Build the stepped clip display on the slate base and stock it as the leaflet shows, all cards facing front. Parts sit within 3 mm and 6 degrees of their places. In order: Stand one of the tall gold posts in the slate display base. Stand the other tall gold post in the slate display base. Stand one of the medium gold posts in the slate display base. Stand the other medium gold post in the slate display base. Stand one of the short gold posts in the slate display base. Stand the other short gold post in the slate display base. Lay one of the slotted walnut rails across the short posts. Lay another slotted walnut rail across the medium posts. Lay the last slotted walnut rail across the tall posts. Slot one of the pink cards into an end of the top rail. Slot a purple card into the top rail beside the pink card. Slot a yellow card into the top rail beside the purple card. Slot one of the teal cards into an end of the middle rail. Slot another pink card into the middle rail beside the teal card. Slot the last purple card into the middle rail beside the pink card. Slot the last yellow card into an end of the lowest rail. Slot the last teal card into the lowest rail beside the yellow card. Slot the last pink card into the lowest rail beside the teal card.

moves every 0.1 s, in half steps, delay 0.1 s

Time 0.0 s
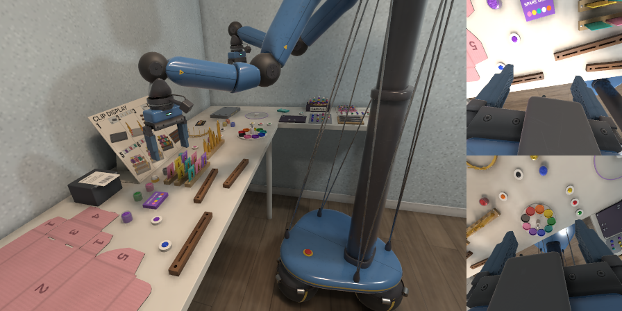C525 R502544593500600500564500577094e575508568 L448569413500600500564500577094e521520445

hold
B501499503
B505496512
B511492524
B517488535
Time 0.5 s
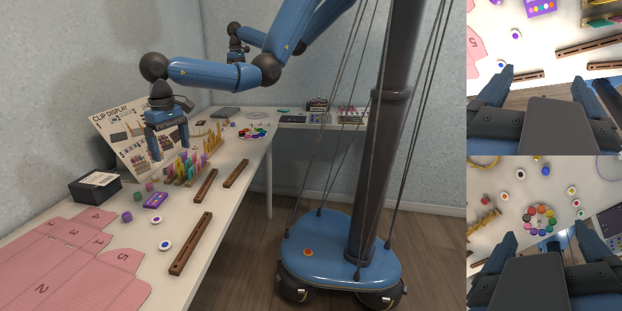C525 R499544592500600500562500578094e573508569 L450568410500600500562500578094e522520444

B521485545
B526483555
L499500503 B529481562
B532479568
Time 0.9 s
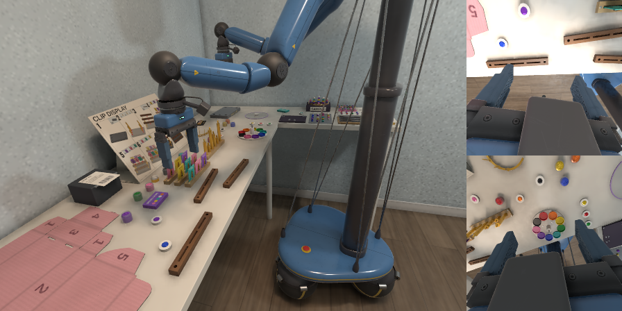C525 R482544585500600500550500587094e560508573 L461568398500600500550500587094e526520443

B533478572
B535477574
B535477575
B534478573
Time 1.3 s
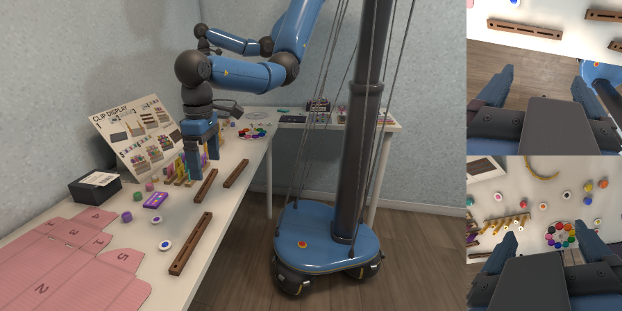C525 R459544570500600500529500596094e538507575 L480569383500600500529500596094e533520441

B533479570
B530480565
B527482558
B522485550
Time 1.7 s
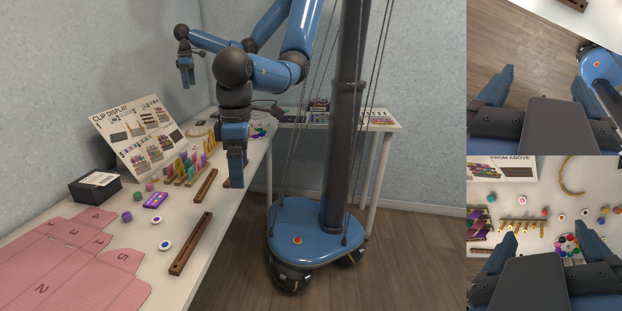C525 R440545551500600500508500600094e517507573 L500569373500600500508500600094e541520441

B518488540
B513491529
B508494517
hold
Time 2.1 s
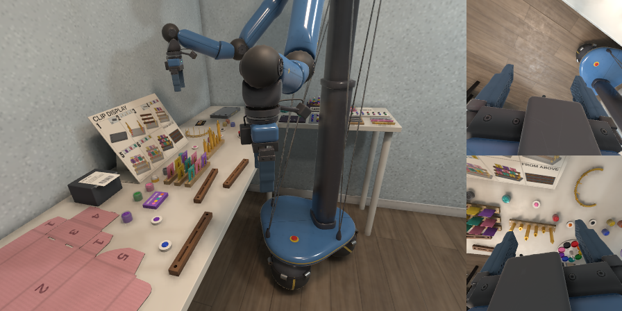C525 R432544540500600500497500600094e504507569 L512569369500600500497500600094e545520441

hold
hold
hold
hold
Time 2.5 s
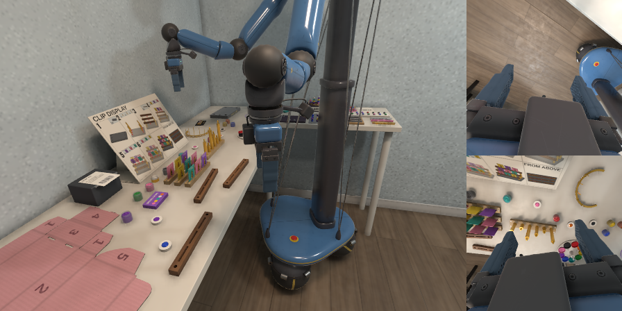C525 R433544539500600500497500600094e503507569 L513569369500600500497500600094e546520441

hold
hold
R500506500 L500504500
R502518499e500518500 L502518499e500518500
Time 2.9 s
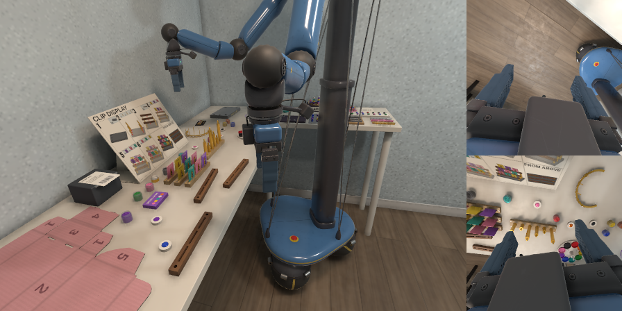C525 R432545539500600500497500600094e503508569 L512569369500600500497500600094e546520441

R502534499e500536500 L502536499e500536500
R500546500e500544500 L500546500e501544502
R498548501e501542502 L498548501e501542502
R500544500e501542502 L498544501e501540502
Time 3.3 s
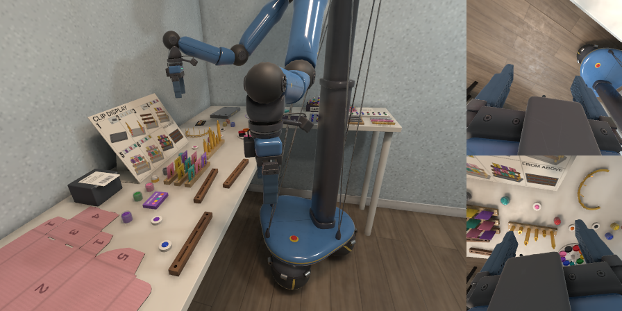C525 R433553539500600500497500600094e503514569 L513577369500600500497500600094e546526441

R500532500e500538500 L500532500e500540500
R501514502e497528499 L502514499e499530498
hold
hold
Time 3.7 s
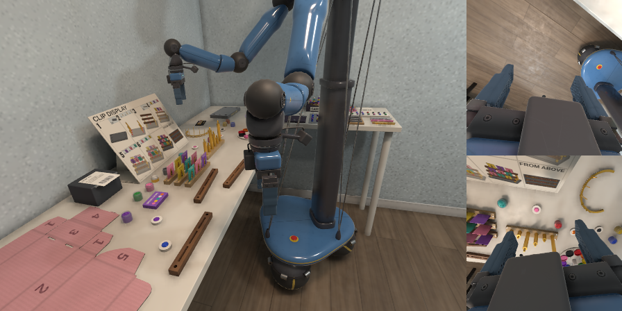C525 R432559539500600500497500600094e503522569 L513583369500600500497500600094e545534441

R502500499
hold
R500502500500500500495
R507506495500492500500
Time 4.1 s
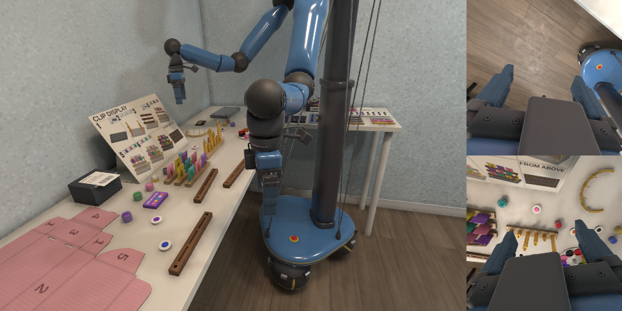C525 R433559539500600500497500600094e503522569 L513583369500600500497500600094e545534441

R517512489500480500489
R528516483500472500500
R533520479500468500487
R533522479500466500500
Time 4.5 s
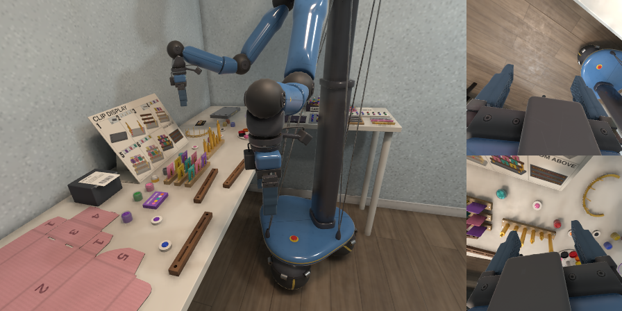C525 R437562536500600500481500598077e506524568 L513583369500600500497500600094e545534441

R533522479500464500493
R533522479500464500500
R533522479500464500494
R533522479500464500500
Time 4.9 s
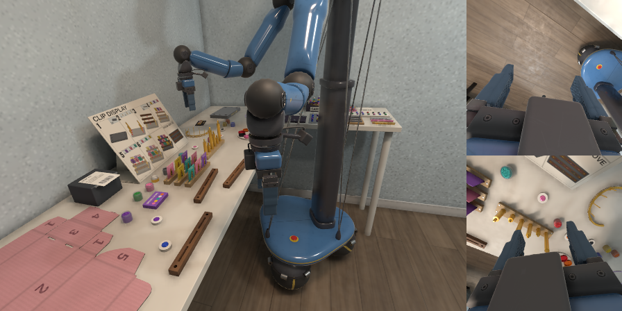C525 R444567532500600500455500589063e512528568 L513583369500600500497500600094e545534441

R533522479500466500493
R533522479500466500500
R533524479499466498493
R532522477499464498500
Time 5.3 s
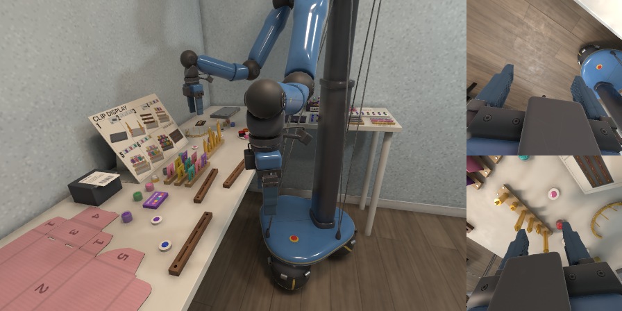C525 R451572527500600500433500574049e517532567 L513583369500600500497500600094e545534441

R533522479500464500493
R533522479500466500500
R533522479500466500494
R533522479500466500500
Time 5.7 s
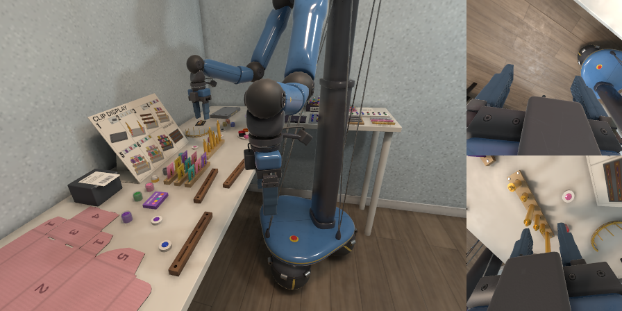C525 R458577522500600500415500553036e522534566 L513583369500600500497500600094e545534441

R531520480500468500500
R524520484500476500500
R514522492500484500500
R507516497
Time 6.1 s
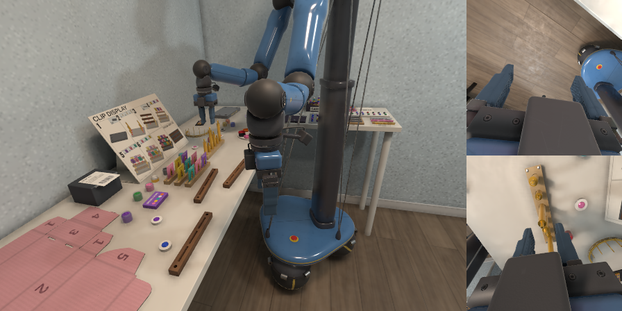C525 R464582518500600501406500534036e526536566 L513583369500600500497500600094e545534441

R502506499
hold
hold
R500518500498500501496
R500536500498498501493
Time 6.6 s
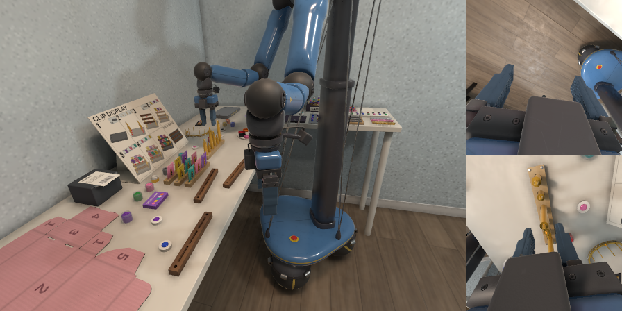C525 R465583518500600501405500532036e527537566 L513583369500600500497500600094e545534441

R501542502
R501540502500500500491
R500538500
R500530500
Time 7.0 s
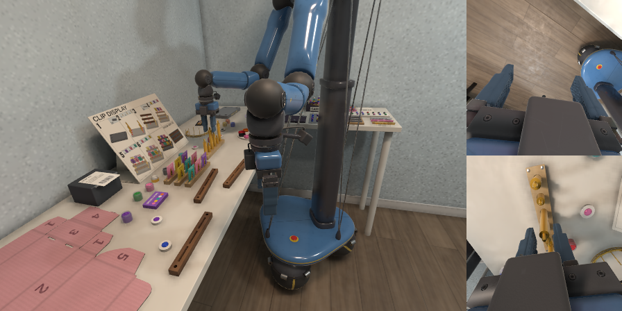C525 R465592518500600500405500531027e528537567 L513583369500600500497500600094e545534441

R502516499
hold
R500500500
R500498500500500500480
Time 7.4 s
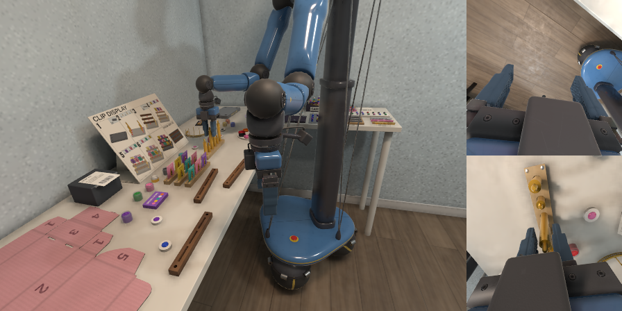C525 R465596518500600500405500531027e528537567 L513583369500600500497500600094e545534441

hold
R500500500
hold
hold
hold
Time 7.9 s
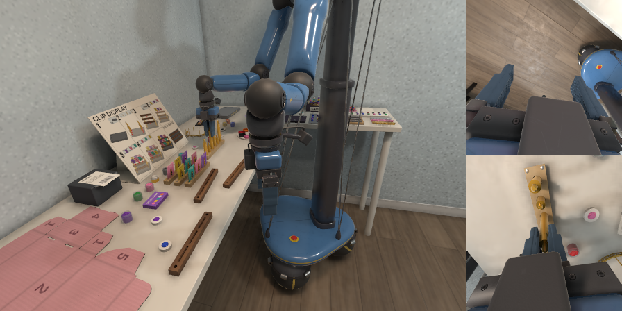C525 R465596518500600500405500531015e528537567 L513583369500600500497500600094e545534441

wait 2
R500468500
R500434500
R497412499496500506500
R497404503491500510500
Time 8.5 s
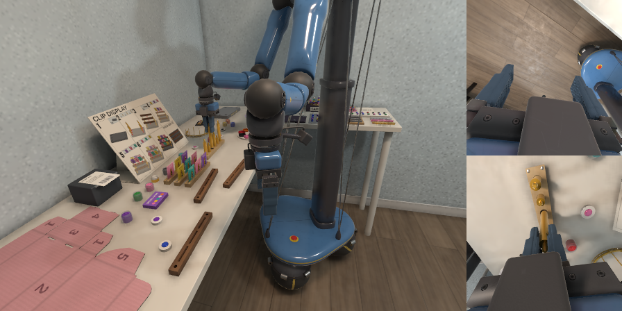C525 R465589518500600500405500531015e528537567 L513583369500600500497500600094e545534441

R495404521489500515500
R493416543489502517500
R494450573494502511500
R494480595500502506500
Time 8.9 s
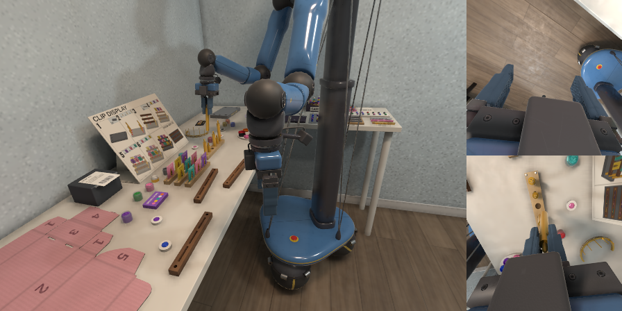C525 R464569522489599492406492532015e531540571 L513583369500600500497500600094e545534441

R493498604501502508500
R491504604500502511500
R492504606501502508500
R494504605504504505500
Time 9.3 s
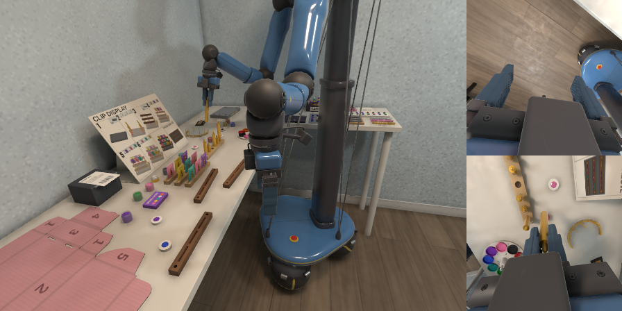C525 R462567544482598491407486533015e537544581 L513583369500600500497500600094e545534441

R494504605505504502500
R494504605507502502500
R495504605506502500500
R494504605506504500500
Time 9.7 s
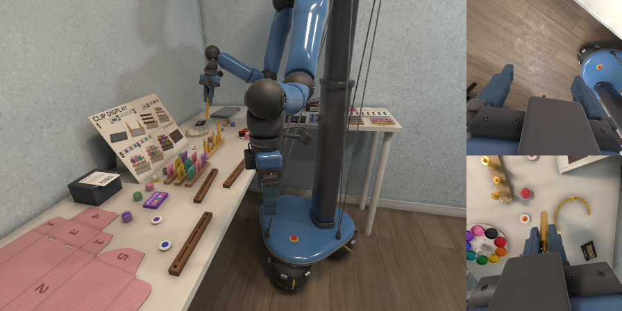C525 R460567568480598494408483535015e541546589 L513583369500600500497500600094e545534441

R494504607507504502500
R496504607509502501500
R495504605508502499500
R494504605506502500500
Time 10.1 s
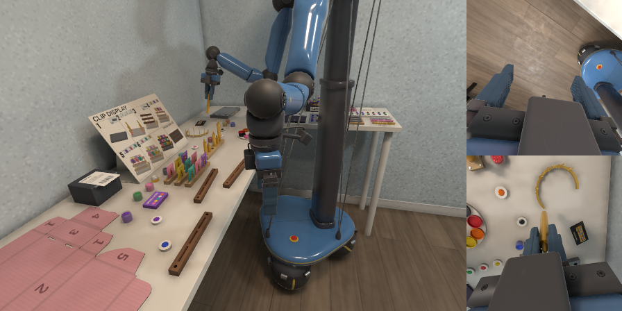C525 R459568591479598499409481536015e543546593 L513583369500600500497500600094e545534441

R495504605504502494500
R497504604505504490500
R495504605505504492500
R495504605505502496500
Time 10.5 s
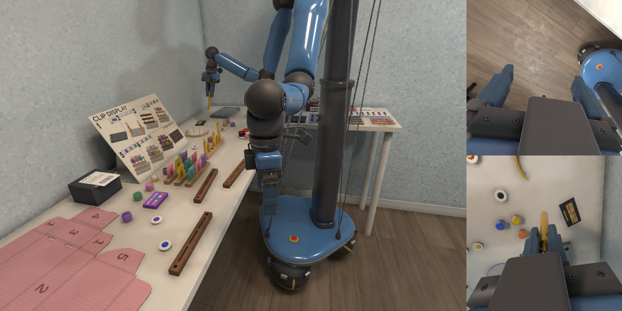C525 R458569614484599502408484537015e539545599 L513583369500600500497500600094e546534441

R495504605502502493500
R497504604500502489500
R495502605502502493500
R495504603502502495500
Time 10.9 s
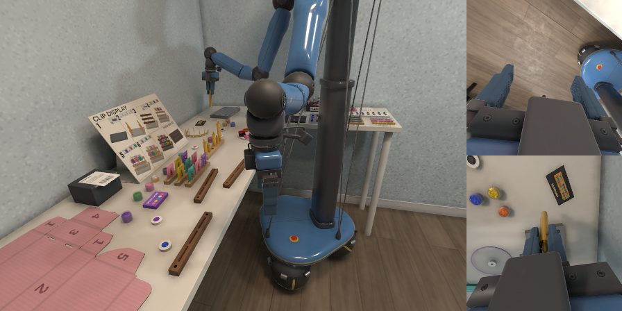C525 R457571638490599504408489538015e531542607 L513583369500600500497500600094e546534441

R498512600496502491500
R499524592492502484500
R499552565495502487500
R498574535
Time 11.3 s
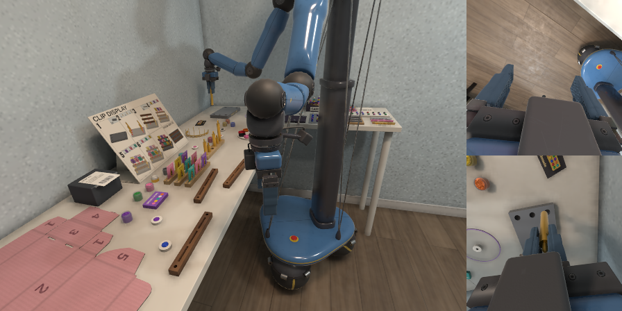C525 R456574660498600500408498540015e523536618 L513583369500600500497500600094e545534441

R500570511500500500500 L500500500
R502550499
R501526497
hold
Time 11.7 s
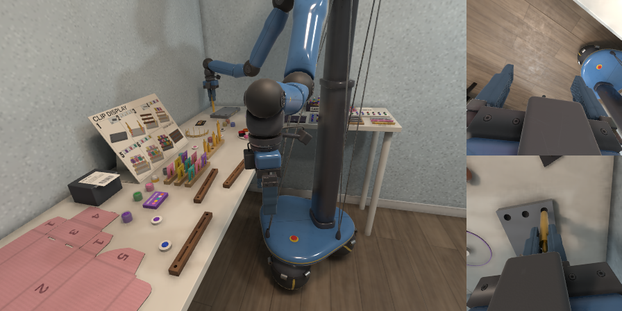C525 R456588664500600499408501540015e523535620 L513583369500600500497500600094e545534441

hold
hold
hold
R499504498
R499508498
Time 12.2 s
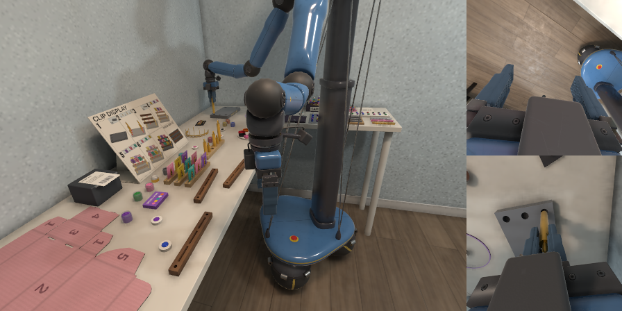C525 R456589664500600500408500540015e523535620 L513583369500600500497500600094e545534441

R500510500
R500510500
R500510500
R500510500
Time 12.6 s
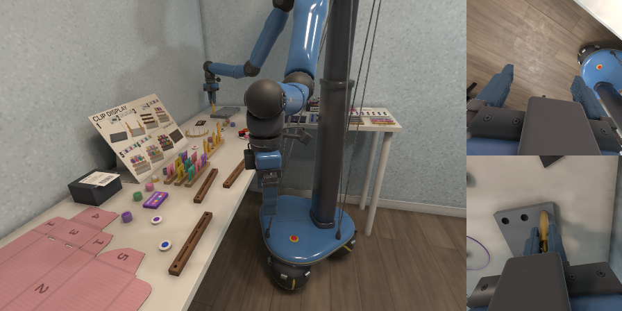C525 R456592664500600500408500540015e523535620 L513583369500600500497500600094e545534441

R500510500
R500510500
hold
hold
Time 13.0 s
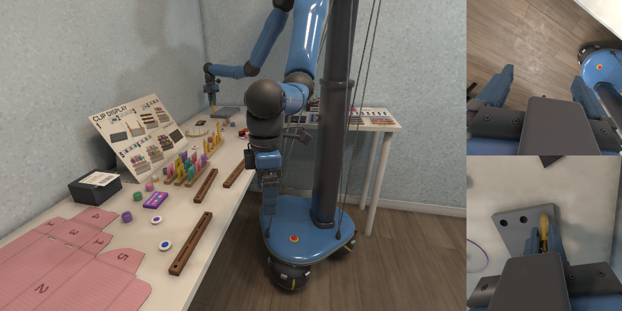C525 R456594664500600500408500540015e523535620 L513583369500600500497500600094e545534441

R500500500500500500512
hold
hold
hold
R500496500
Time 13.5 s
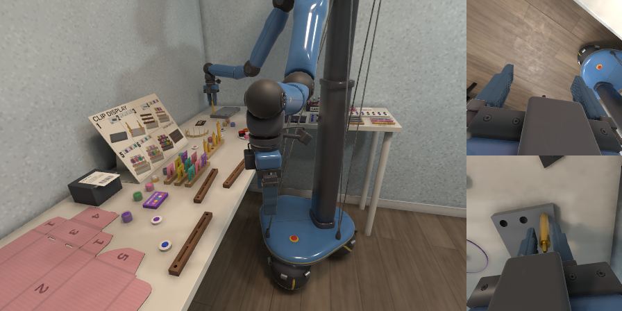C525 R456594664500600500408500540027e523535620 L513583369500600500497500600094e545534441

R500470500
R500440500
R502416493
R504406481
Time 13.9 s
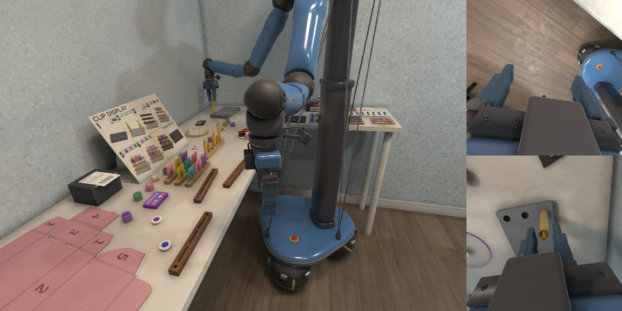C525 R456585664500600500408500540027e522535620 L513583369500600500497500600094e545534441

R507426450503500503500
R508460420505498509500
R510488399504496511500
R511502395504498511503
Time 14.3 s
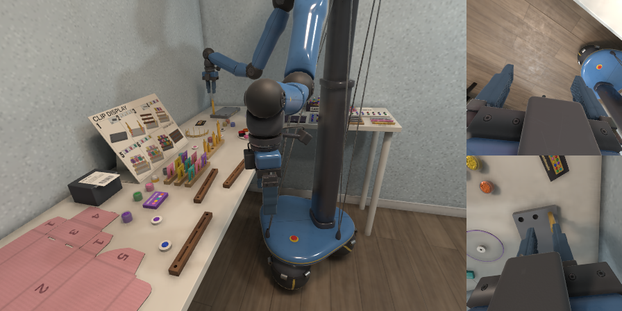C525 R457572651495600503408494539027e525538615 L513583369500600500497500600094e545534441

R513508394501498508500
R515510394
R515510394496498501500
R513510394496496500500
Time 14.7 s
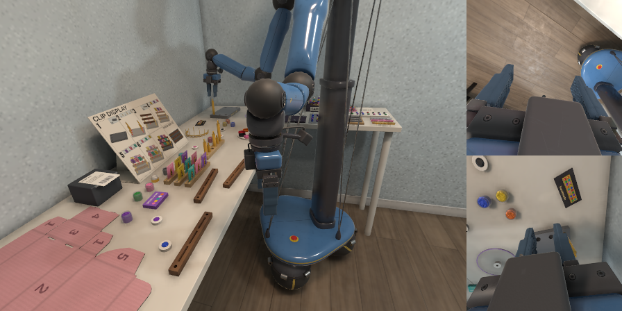C525 R460573627490599504408489538030e536544603 L513583369500600500497500600094e545534441

R513510394
R514510392496498500500
R514508392496498501500
R515508394496496501500
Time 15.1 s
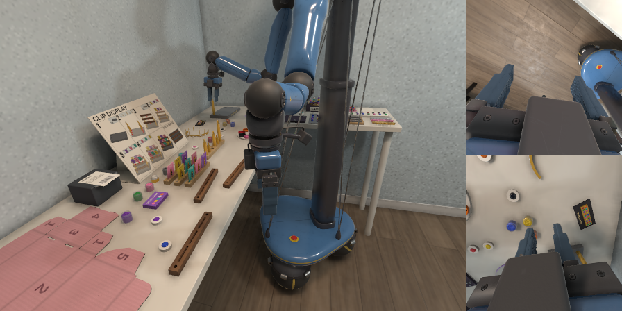C525 R463575604490599502407490536030e543546596 L513583369500600500497500600094e545534441

R515508394496496500500
R513510394495498498503
R513508394496498500500
R513508394496498500500
